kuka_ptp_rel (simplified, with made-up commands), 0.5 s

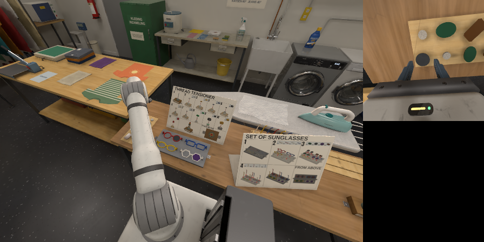R joints 52 66 56 0 58 -50, 503 -558 910, 0 1 -100, 3 100 1, 53. Torso joints 601. Base. Head -69 46. Camera -47 75 1634, 25 -65 -72, -93 -36 0

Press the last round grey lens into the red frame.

PTP_REL {A1 -0.22, A2 1.20, A3 -1.62, A4 -0.01, A5 0.44, A6 0.23}
